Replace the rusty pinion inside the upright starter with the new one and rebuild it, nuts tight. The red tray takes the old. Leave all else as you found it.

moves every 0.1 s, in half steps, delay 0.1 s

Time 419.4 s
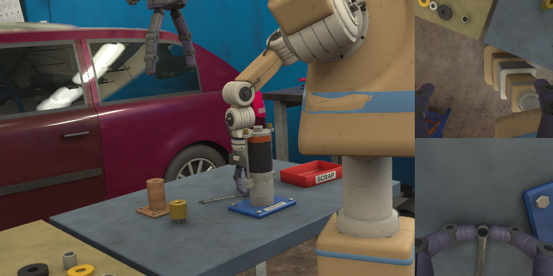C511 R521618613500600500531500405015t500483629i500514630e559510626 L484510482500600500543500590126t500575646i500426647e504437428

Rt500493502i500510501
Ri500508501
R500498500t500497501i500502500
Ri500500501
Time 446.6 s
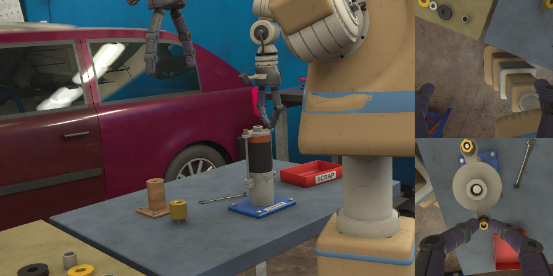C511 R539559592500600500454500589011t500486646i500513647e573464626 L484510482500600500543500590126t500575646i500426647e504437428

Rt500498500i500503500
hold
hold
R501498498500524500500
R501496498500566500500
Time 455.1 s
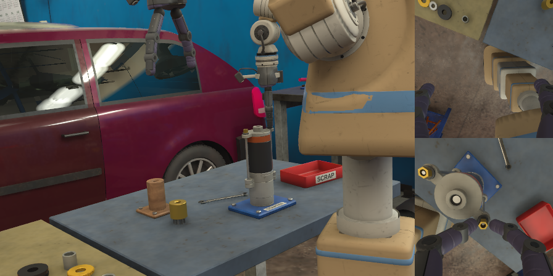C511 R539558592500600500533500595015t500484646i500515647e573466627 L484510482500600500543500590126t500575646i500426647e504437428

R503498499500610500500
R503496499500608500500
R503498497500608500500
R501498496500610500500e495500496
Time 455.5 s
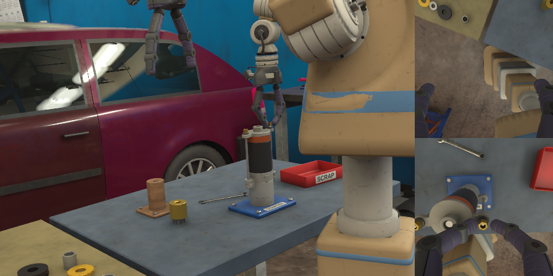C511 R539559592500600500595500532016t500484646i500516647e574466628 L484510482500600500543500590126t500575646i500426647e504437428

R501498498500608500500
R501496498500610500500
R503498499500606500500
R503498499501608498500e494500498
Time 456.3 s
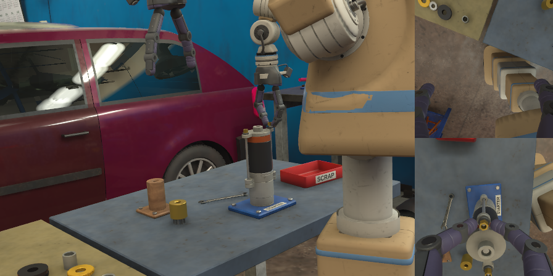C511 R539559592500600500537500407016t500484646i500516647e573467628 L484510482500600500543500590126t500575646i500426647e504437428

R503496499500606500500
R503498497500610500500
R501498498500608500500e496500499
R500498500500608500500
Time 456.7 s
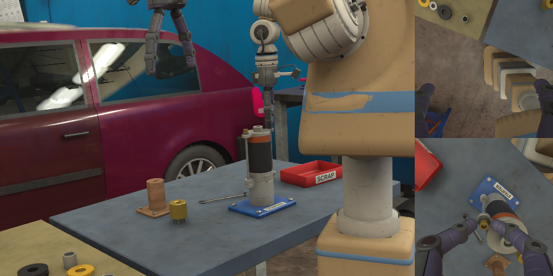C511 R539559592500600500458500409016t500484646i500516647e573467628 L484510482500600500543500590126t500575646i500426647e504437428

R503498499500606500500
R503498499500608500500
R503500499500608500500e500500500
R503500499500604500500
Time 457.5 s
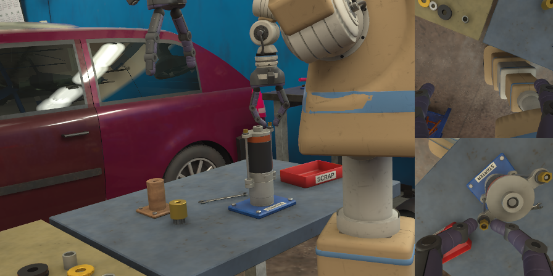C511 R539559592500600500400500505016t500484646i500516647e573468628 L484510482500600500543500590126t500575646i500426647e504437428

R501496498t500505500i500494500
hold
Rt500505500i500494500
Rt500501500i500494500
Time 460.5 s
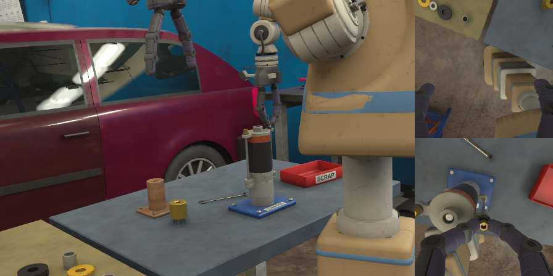C511 R539559592500600500548500588006t500488646i500511647e573465627 L484510482500600500543500590126t500575646i500426647e504437428

R502498501499394502500
R503496499500392500500
R503498499500398500500e497496497
R501498498500436500500
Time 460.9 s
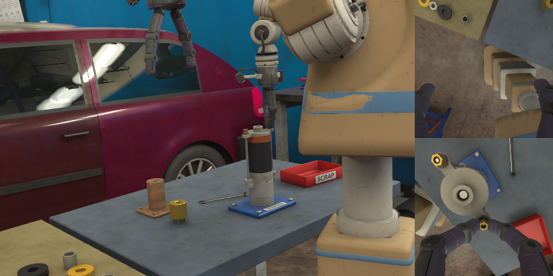C511 R539559592500600500471500596006t500488646i500511647e573465627 L484510482500600500543500590126t500575646i500426647e504437428

R501498498500478500500
R503498499
R503498499500500500500
hold
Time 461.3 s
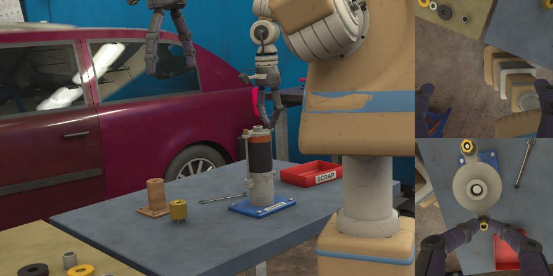C511 R539559592500600500454500589006t500488646i500511647e573464626 L484510482500600500543500590126t500575646i500426647e504437428

hold
R503496499
hold
R503494499
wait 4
R501498498t500504499i500494498
R501498498500508500500t500499500i500499500
R503498499500544500500t500498500i500502500
R503498499500584500500t500496500i500504500
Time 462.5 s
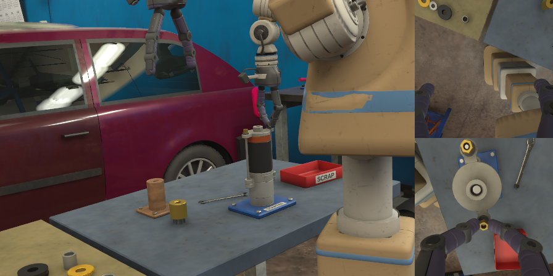C511 R539559592500600500459500591008t500487646i500512647e573465627 L484510482500600500543500590126t500575646i500426647e504437428

R503496499500604500500
R503496499500608500500e502498501
R503496499500608500500i500502500
R503496499500610500500
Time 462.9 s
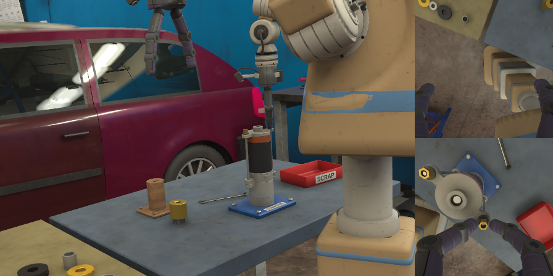C511 R539558593500600500534500594015t500484646i500515647e574465627 L484510482500600500543500590126t500575646i500426647e504437428

R503498497500608500500
R503498497502610501500e496500499
R501496498502608501500
R501496498500606500500
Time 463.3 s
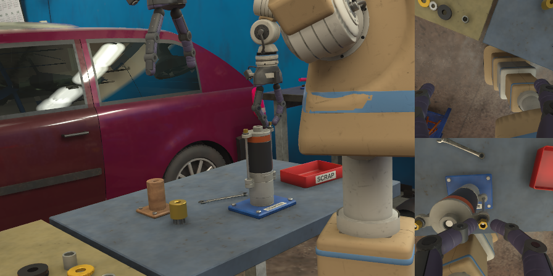C511 R539558592500600500591500541016t500483646i500516647e573465627 L484510482500600500543500590126t500575646i500426647e504437428

R501498498500608500500e498500499
R503498499500610500500
R503496499500610500500
R503496499500610500500
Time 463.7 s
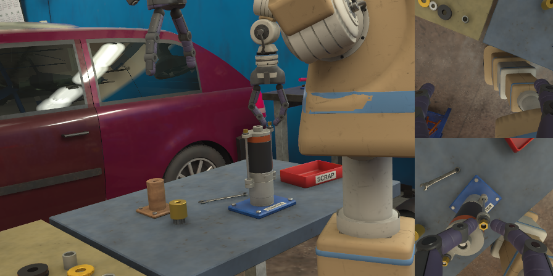C511 R539558592500600500593500463016t500483646i500516647e573466627 L484510482500600500543500590126t500575646i500426647e504437428

R501498498500608500500e496500499
R501498498500610500500
R501498498500608500500
R503498497500608500500e496502499
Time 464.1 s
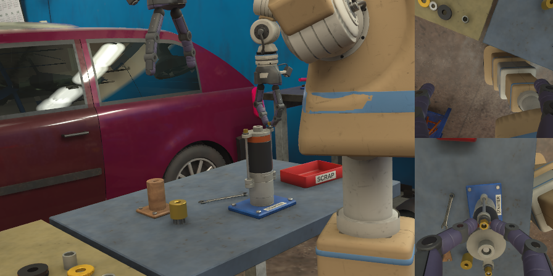C511 R539558592500600500538500407016t500483646i500516647e573467628 L484510482500600500543500590126t500575646i500426647e504437428

R503498499500610500500
R501496498500610500500
R501498498500608500500e496502499
R503498499500608500500
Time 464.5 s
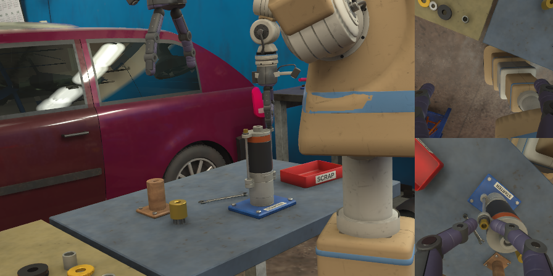C511 R539558592500600500459500409016t500483646i500516647e573467628 L484510482500600500543500590126t500575646i500426647e504437428

R503498499500608500500
R503498499500610500500
R502498501500610500500e500502500
R503498499500600500500
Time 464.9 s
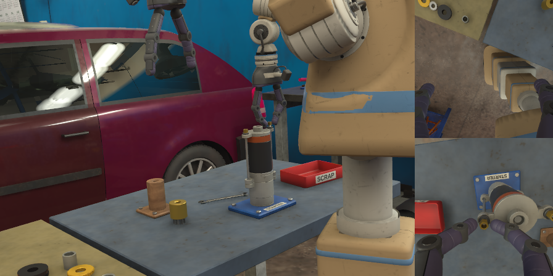C511 R539558592501600500406501466016t500483646i500516647e573468628 L484510482500600500543500590126t500575646i500426647e504437428

R501498498500566500500
hold
R503498499
hold
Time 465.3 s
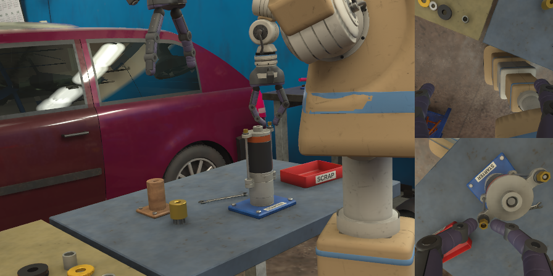C511 R539558592501600500400501504016t500483646i500516647e573468628 L484510482500600500543500590126t500575646i500426647e504437428

Rt500506500i500494500
hold
Rt500506500i500494500
Rt500502499i500498499
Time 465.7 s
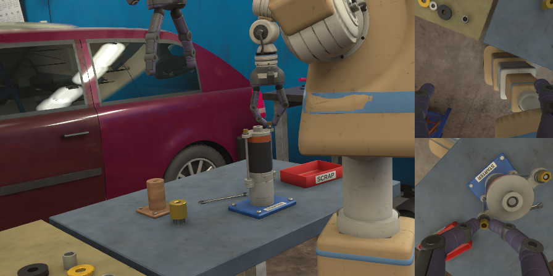C511 R539558592501600500400501504008t500488647i500512647e573468628 L484510482500600500543500590126t500575646i500426647e504437428

Rt500505498i500493497
Rt500508496i500488494
R501498496499494502500
R501498496499456502500i500488495
R503498499500416500500t500508497i500489496e497494497
R503498499500396500500
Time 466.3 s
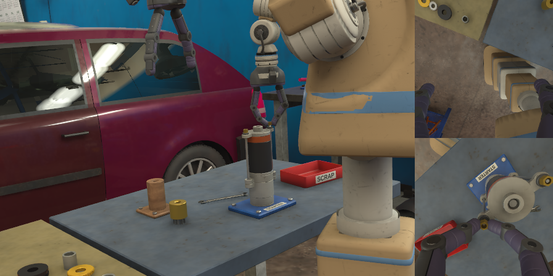C511 R539559592500600500402500482006t500489646i500511647e573468628 L484510482500600500543500590126t500575646i500426647e504437428

R501498496502392501500
R501498496502390501500
R503498497500392500500e499496496
R503498497500392500500
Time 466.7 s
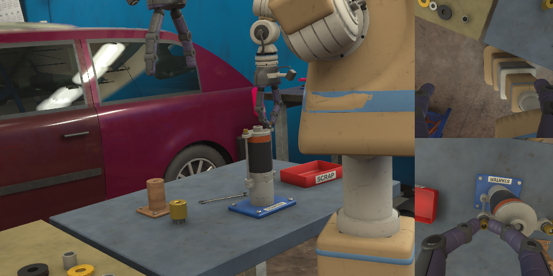C511 R539559592500600500445500417006t500489646i500511647e573467628 L484510482500600500543500590126t500575646i500426647e504437428

R503496499500392500500
R503498499500392500500
R503498497500390500500e497496497
R503498497500390500500
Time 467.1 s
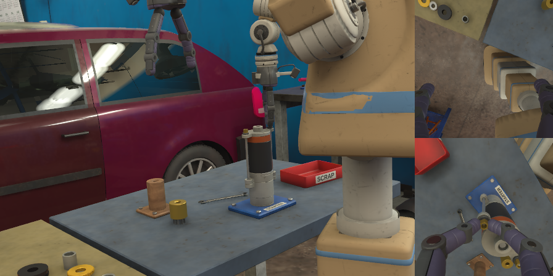C511 R539559592500600500521500402006t500489646i500511647e573467628 L484510482500600500543500590126t500575646i500426647e504437428

R503498499500390500500
R504498499502392501500
R504498499502392501500e499496497
R503498499500390500500
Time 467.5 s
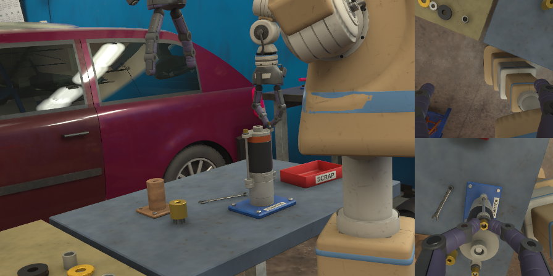C511 R539559592500600500590500457006t500488646i500511647e573466627 L484510482500600500543500590126t500575646i500426647e504437428

R503498499500390500500
R504498499500390500500e501496498
R502498501500392500500
R502498501500392500500
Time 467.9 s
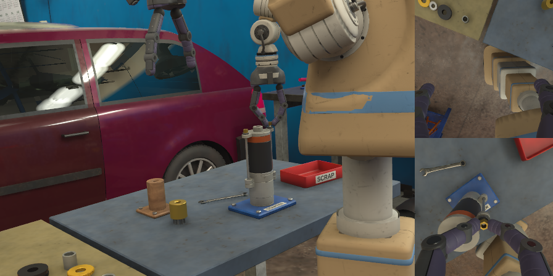C511 R539559592500600500596500526006t500488646i500511647e573466627 L484510482500600500543500590126t500575646i500426647e504437428

R503498499500392500500
R503498499500392500500e498496499
R502498501499394502500
R502498501499392502500
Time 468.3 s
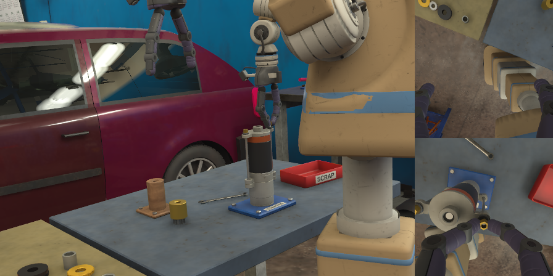C511 R539559592500600500548500588006t500488646i500511647e573465627 L484510482500600500543500590126t500575646i500426647e504437428

R503498499500392500500e497496497
R501498498500392500500
R501498498500400500500
R503498499500436500500
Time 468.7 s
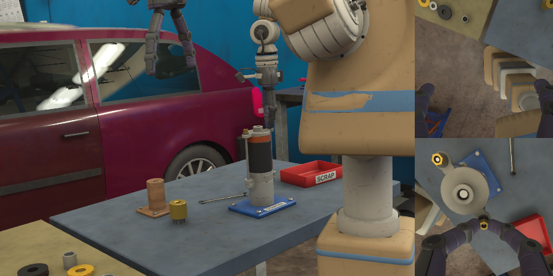C511 R539559592500600500463500593006t500488646i500511647e573465627 L484510482500600500543500590126t500575646i500426647e504437428

hold
R503498499500496500500
hold
hold
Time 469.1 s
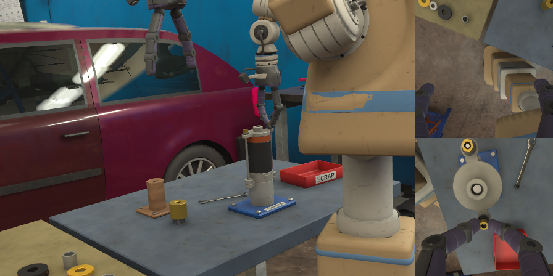C511 R539559592501600500453501589006t500488646i500511647e573465627 L484510482500600500543500590126t500575646i500426647e504437428

R501496498
hold
R503496499
R503494499
hold
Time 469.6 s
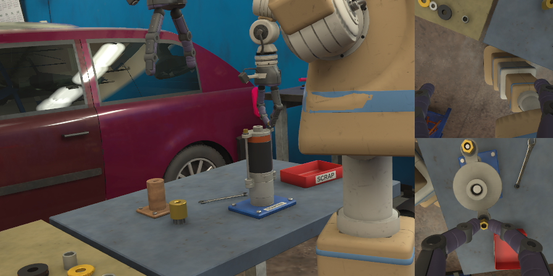C511 R539558592501600500454501589006t500488646i500511647e573465627 L484510482500600500543500590126t500575646i500426647e504437428

hold
hold
R503490499
R503478499
R503466499
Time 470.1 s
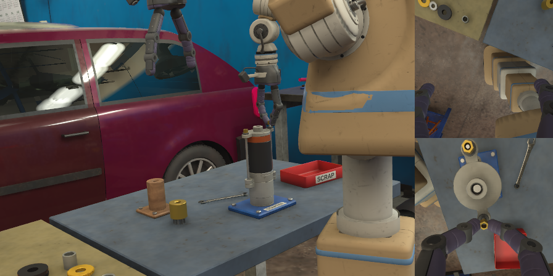C511 R539557592501600500454501589006t500488646i500511647e574464627 L484510482500600500543500590126t500575646i500426647e504437428

R501460498
R501464498
R503472499500506500500e512482491
R503482499500540500500
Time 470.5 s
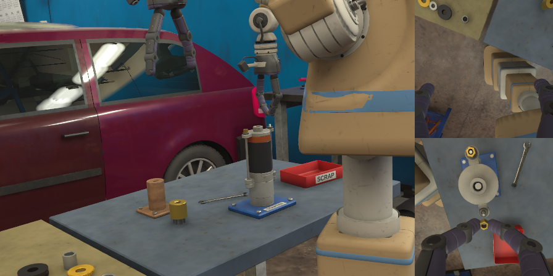C511 R539550592500600500454500589006t500488646i500511647e578459626 L484510482500600500543500590126t500575646i500426647e504437428

R503492499500578500500
R501496498500596500500
R501498498500598500500e496500499
R501498498502596501500
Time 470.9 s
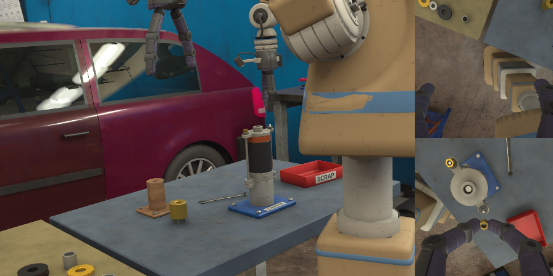C511 R539548592500600499509501600006t500488646i500511647e578459626 L484510482500600500543500590126t500575646i500426647e504437428

R503498499502596501500
R503498499500596500500
R503498499500598500500e498502499
R503498499500598500500
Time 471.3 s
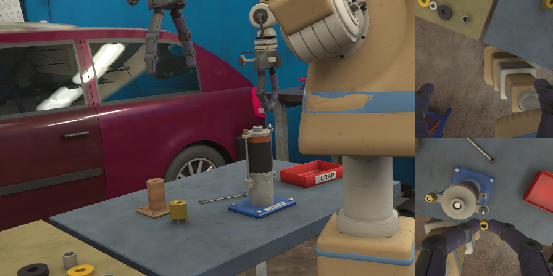C511 R539548592500600500578500562006t500488646i500511647e578460626 L484510482500600500543500590126t500575646i500426647e504437428

R501498496500592500500
R488498492500562500500
R471498487500534500500
R442498477500524500500
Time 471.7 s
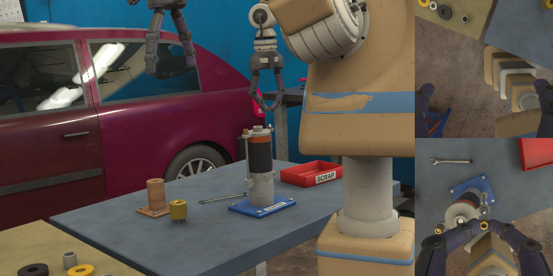C511 R537548592500600500598500520006t500488646i500511647e574460625 L484510482500600500543500590126t500575646i500426647e504437428

R420500469500528500500e429496454
R407504463500534500500
R407508463501536503500
R411524464501536503500
